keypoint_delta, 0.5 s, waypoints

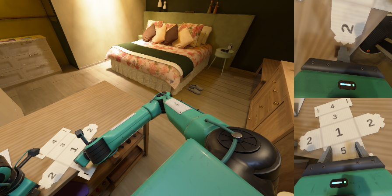R -311 558 253, -64 71 29, 42 0 91, 78. L -436 563 98, 0 100 -3, 95 -1 -31, 0. Base. Camera 575, 0 64 77, 100 0 0

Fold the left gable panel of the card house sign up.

R500504500504505498504507498 L500495504505500498496500501 B500500500
